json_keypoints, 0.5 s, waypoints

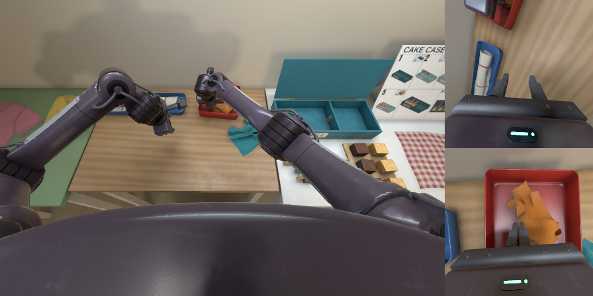R 691 43 31, 44 -10 -89, -6 -100 8, 3. L 507 201 126, 44 0 -90, -87 -26 -42, 44. Base. Head 0 62. Camera 120 2 656, 47 0 -88, 0 -100 0
{"right": {"points": [638.3, 54.6, 137.9, 691.8, 54.2, 29.8, 690.5, 31.5, 31.7]}, "left": {"points": [455.1, 201.3, 233.7, 479.5, 192.6, 112.3, 535.2, 208.9, 139.1]}, "base": [0.0, 0.0, 0.000], "head": [0.000, 1.082]}

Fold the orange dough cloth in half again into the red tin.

{"right": {"points": [638.3, 53.5, 136.5, 692.4, 67.1, 27.4, 689.6, 17.6, 31.1]}, "left": {"points": [455.4, 201.8, 233.5, 479.8, 193.0, 112.1, 535.5, 209.4, 138.9]}, "base": [0.0, 0.2, 0.000], "head": [-0.001, 1.081]}
